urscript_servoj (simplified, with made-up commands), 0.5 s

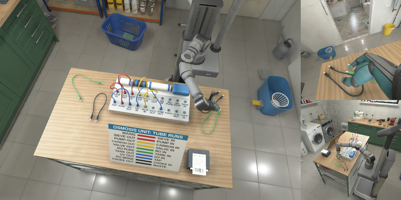R joints 33 77 85 59 -33 95 -5, 481 114 131, -78 14 -61, 46 79 -42, 17, tips 13 18 105, 13 60 105, 5 37 63. Torso joints 564. Base. Camera 1063 -235 1191, -45 -5 -89, -14 99 2
servoj([0.5739, 1.3455, 1.4807, 1.0374, -0.5844, 1.6568, -0.0860])
rq_move(200)
set_thumb([0.013, 0.018, 0.105])
set_index([0.013, 0.060, 0.105])
set_middle([0.005, 0.037, 0.063])
set_torso([0.564])
set_base([0.000, 0.000, 0.0000])

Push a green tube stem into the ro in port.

servoj([0.4684, 1.5934, 1.5434, 0.9258, -0.5640, 1.4699, -0.4671])
set_thumb([0.013, 0.019, 0.105])
set_index([0.013, 0.061, 0.105])
set_base([0.000, 0.000, -0.0001])
